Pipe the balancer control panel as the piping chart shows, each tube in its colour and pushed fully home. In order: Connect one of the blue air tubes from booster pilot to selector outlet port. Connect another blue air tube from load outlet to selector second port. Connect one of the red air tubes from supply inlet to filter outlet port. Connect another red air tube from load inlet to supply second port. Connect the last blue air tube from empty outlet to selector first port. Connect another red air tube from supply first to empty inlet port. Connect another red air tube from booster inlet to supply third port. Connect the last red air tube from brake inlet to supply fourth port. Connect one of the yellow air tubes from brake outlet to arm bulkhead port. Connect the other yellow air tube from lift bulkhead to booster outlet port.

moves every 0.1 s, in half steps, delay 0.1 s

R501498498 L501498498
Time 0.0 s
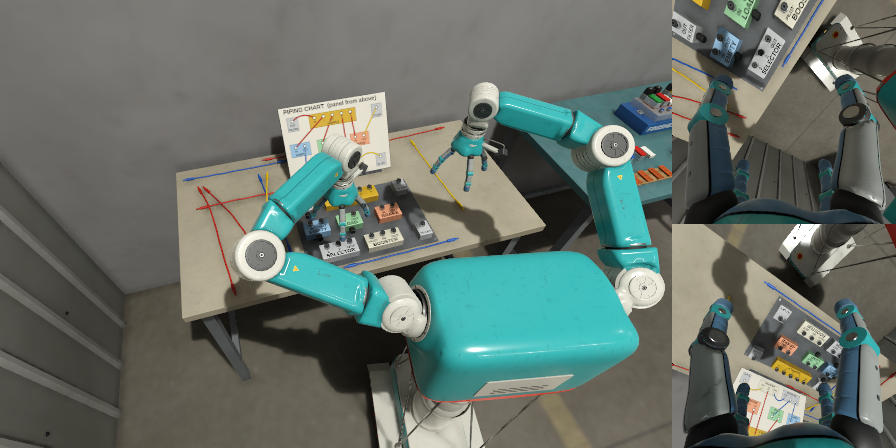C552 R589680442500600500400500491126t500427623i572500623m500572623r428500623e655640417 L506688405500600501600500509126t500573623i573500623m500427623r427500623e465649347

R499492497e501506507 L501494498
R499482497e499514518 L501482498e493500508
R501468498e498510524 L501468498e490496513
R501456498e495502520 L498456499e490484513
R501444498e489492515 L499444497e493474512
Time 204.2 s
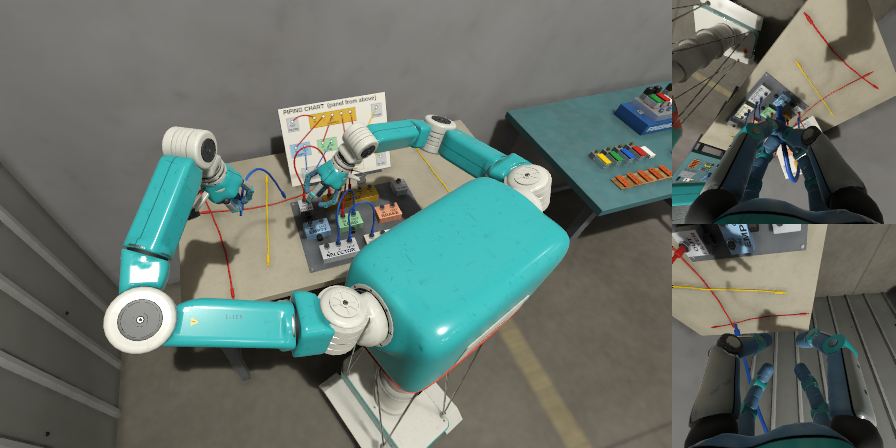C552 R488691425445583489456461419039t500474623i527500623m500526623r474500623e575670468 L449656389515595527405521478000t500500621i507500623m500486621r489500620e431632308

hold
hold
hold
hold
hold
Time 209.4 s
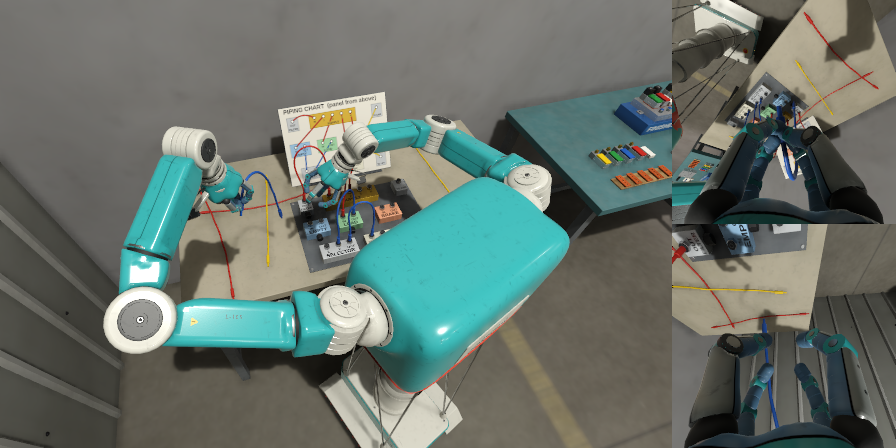C552 R488691425445583489456461419039t500474623i527500623m500526623r474500623e575670468 L449656389515595527405521478000t500500621i507500623m500486621r489500620e431632308

hold
hold
hold
hold
hold
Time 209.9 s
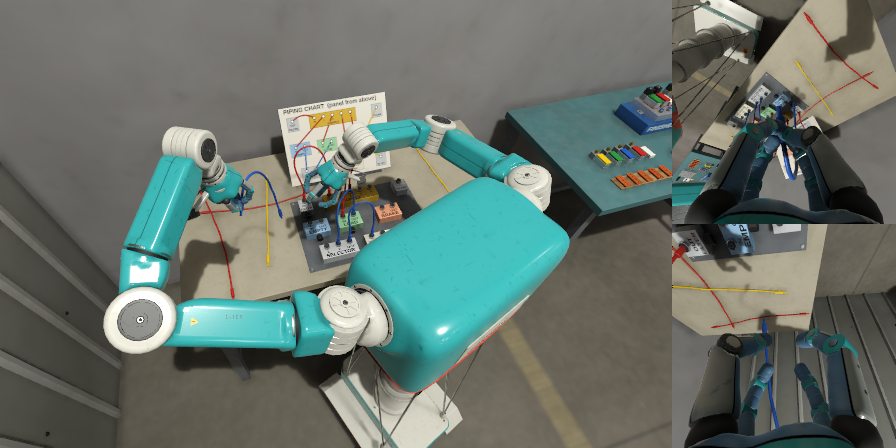C552 R488691425445583489456461419039t500474623i527500623m500526623r474500623e575670468 L449656389515595527405521478000t500500621i507500623m500486621r489500620e431632308

hold
hold
hold
hold
hold
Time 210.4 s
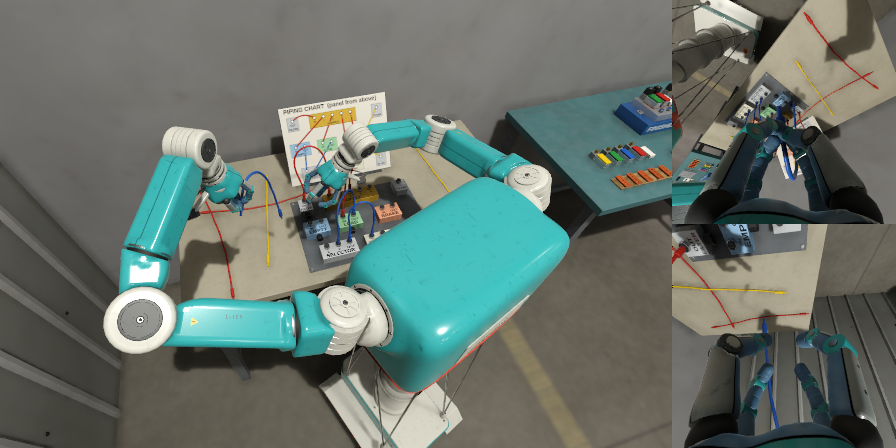C552 R488691425445583489456461419039t500474623i527500623m500526623r474500623e575670468 L449656389515595527405521478000t500500621i507500623m500486621r489500620e431632308

hold
hold
hold
hold
hold
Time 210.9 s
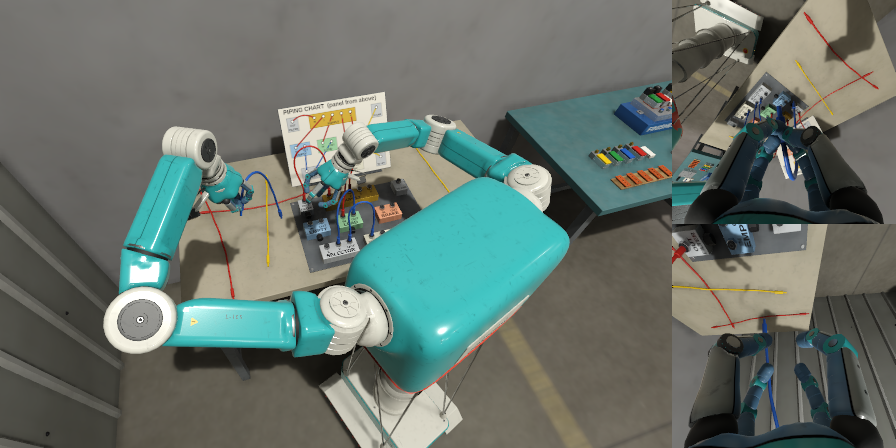C552 R488691425445583489456461419039t500474623i527500623m500526623r474500623e575670468 L449656389515595527405521478000t500500621i507500623m500486621r489500620e431632308

hold
hold
hold
hold
hold
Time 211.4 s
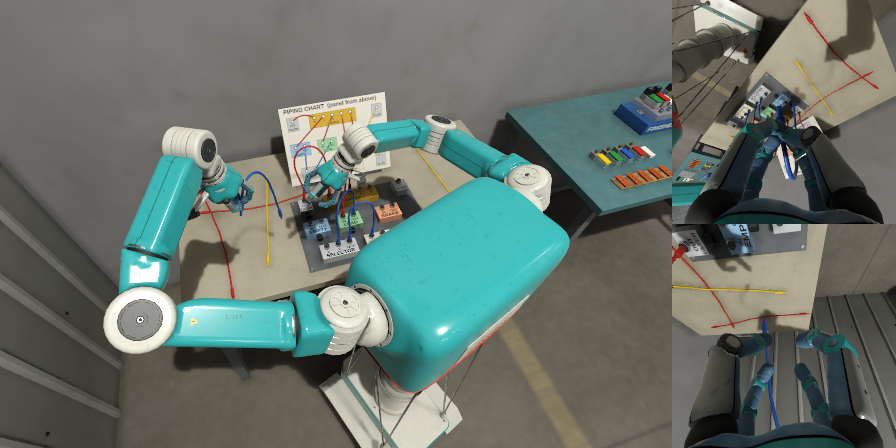C552 R488691425445583489456461419039t500474623i527500623m500526623r474500623e575670468 L449656389515595527405521478000t500500621i507500623m500486621r489500620e431632308

hold
hold
hold
hold
hold
